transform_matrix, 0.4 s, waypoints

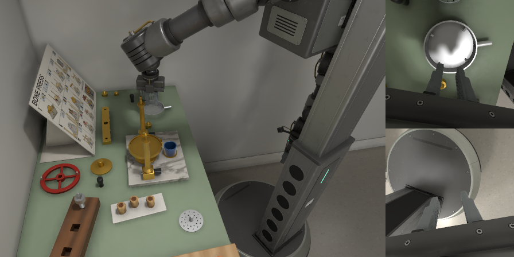R 83 -173 523, 3 24 -97, 47 -86 -19, 40. L 478 357 833, 0 0 -100, -61 -79 0, 24. Base. Camera -405 830 1572, 58 -47 -66, -59 -81 6
right matrix: 0.881 0.473 0.030 0.083 0.454 -0.860 0.235 -0.173 0.137 -0.194 -0.971 0.523; gripper: 0.040
left matrix: 0.791 -0.612 -0.003 0.478 -0.612 -0.791 -0.003 0.357 0.000 0.004 -1.000 0.833; gripper: 0.024
base: 0.000 0.000 0.000

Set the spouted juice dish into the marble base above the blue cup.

right matrix: 0.881 0.473 0.030 0.083 0.454 -0.860 0.235 -0.173 0.137 -0.193 -0.971 0.523
left matrix: 0.789 -0.615 0.002 0.535 -0.615 -0.789 -0.001 0.386 0.002 -0.001 -1.000 0.822
